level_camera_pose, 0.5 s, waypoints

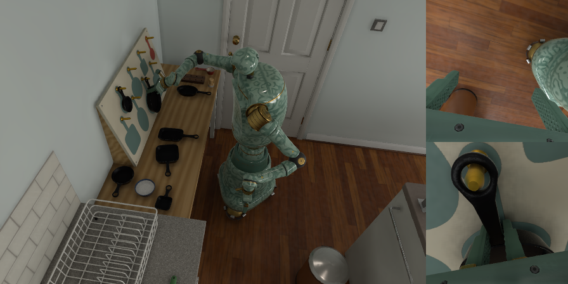R -366 1230 1579, -83 54 14, 16 0 99, 19. L 249 1522 935, -2 100 0, 9 0 100, 110. Base. Camera 2218, 3 73 68, 100 -4 0
R409808645417554514516500599019 L562880484498600500509500600110 B500500500

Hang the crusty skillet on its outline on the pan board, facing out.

R409808645417554514516499599042
